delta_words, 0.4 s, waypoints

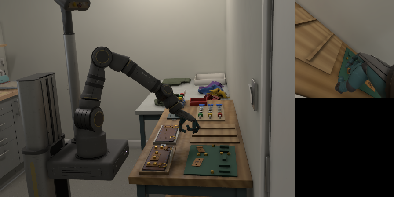R 157 493 1447, 1 100 2, 90 0 -43, 18, tips 14 18 91, 14 60 92, 5 37 62. Base. Camera 546, -1 22 98, 100 6 0

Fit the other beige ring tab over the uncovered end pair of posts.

R right 33 down 13 near 82 tipnear 2 ccw 29 open 1t500500500i500500500m500500500 B500500500
